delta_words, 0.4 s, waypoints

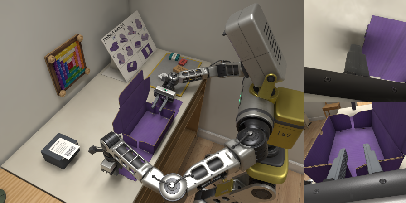R 20 938 931, -44 23 -87, -90 -10 43, 32. L -159 968 580, -1 100 0, 44 0 90, 0. Base. Camera 1010, 0 69 72, 100 0 0

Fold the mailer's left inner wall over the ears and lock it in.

R right 2 down 22 tipright 2 open 3 L left 2 down 11 away 2 tipaway 0 B500500500
